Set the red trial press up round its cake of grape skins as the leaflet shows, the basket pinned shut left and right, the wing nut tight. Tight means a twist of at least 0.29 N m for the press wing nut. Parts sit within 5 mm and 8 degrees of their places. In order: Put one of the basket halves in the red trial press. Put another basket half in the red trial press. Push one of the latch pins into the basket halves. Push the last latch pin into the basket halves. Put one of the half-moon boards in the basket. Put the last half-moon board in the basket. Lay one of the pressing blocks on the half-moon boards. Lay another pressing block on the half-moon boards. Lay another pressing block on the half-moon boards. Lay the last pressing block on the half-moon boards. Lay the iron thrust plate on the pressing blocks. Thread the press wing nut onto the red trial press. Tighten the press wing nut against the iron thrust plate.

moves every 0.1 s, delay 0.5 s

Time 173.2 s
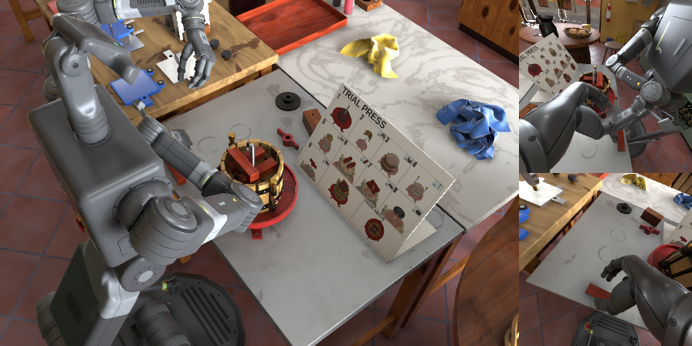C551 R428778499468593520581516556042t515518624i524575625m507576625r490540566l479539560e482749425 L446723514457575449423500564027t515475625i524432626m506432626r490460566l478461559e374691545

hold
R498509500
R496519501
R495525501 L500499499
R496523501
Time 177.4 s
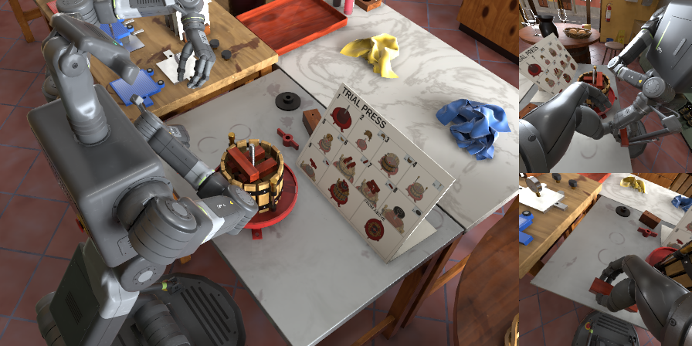C551 R428772498468593520582516556023t515527624i524566625m506565626r490543556l478542551e479750425 L446723514457575449423500564027t515475625i524432626m506432626r490460566l478461559e374691545

R537453487500499499500e541436491
R540456486499498499500e540434482
R541460486499498499500e537434474
R544462485e533443467
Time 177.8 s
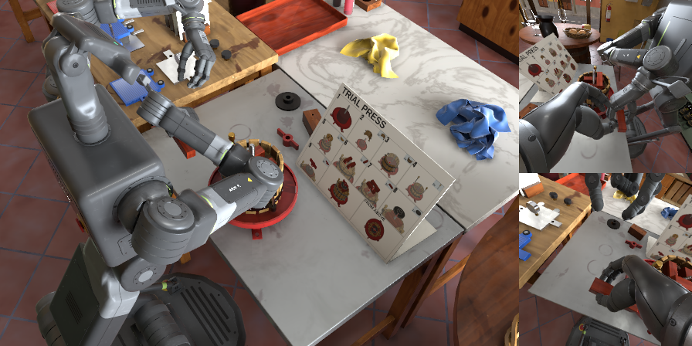C551 R438752495469593519581515557023t515527624i524566625m506565626r490543556l478542551e494732431 L446723514457575449423500564027t515475625i524432626m506432626r490460566l478461559e374691545

R545466484500499499500e528463463
R549470483499499498500
R551475483499498498500
R553483482
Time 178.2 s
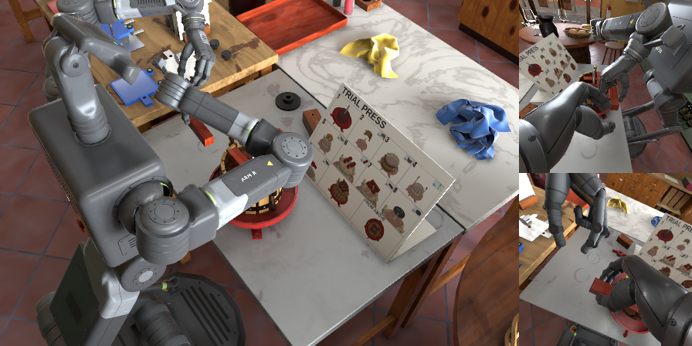C551 R453735491470594518580514558023t515527625i524565625m506565626r490543556l478542551e511708428 L446723514457575449423500564027t515475625i524432626m506432626r490460566l478461559e374691545

R552493482500498498500
R543514485
R530532489500499498500
R515544494
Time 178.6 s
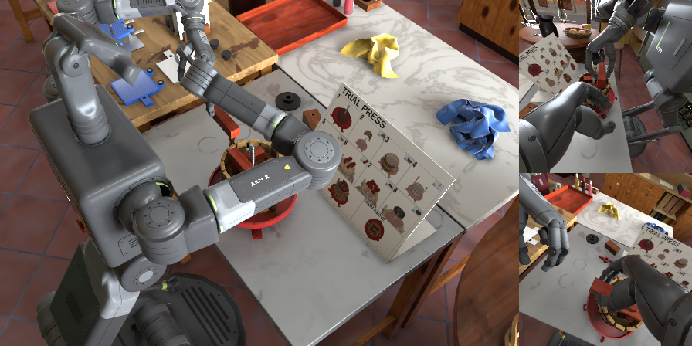C551 R471723485472594517580513559023t515527625i524565625m506565626r490543556l478542551e523691413 L446723514457575449423500564027t515475625i524432626m506432626r490460566l478461559e374691545

R505544497
R500538499
R499531498
R499518498
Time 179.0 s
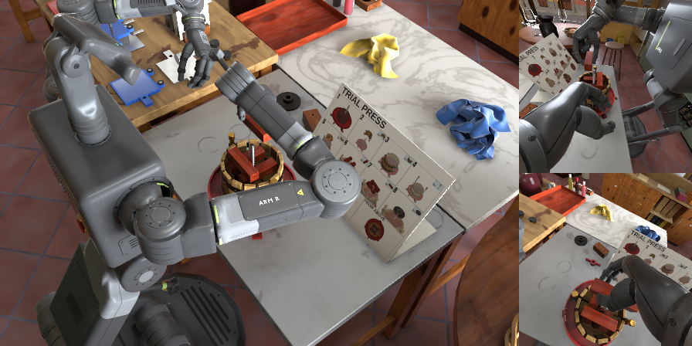C551 R490724479473595516579512561023t515527625i524565625m506565626r490543556l478542551e530693396 L446723514457575449423500564027t515475625i524432626m506432626r490460566l478461559e373691545

hold
hold
hold
hold
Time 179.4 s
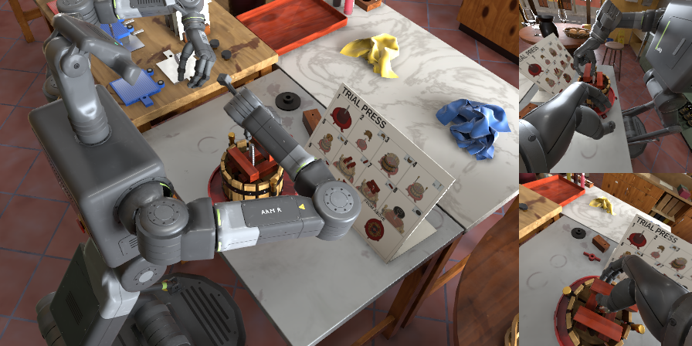C551 R492740478474595516578512561023t515527625i524565625m506565626r490543556l478542551e531703391 L446723514457575449423500564027t515475625i524432626m506432626r490460566l478461559e373691545

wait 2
R500499499500500499500
R500501499500501498500
R500504499
R500507498
R500509498
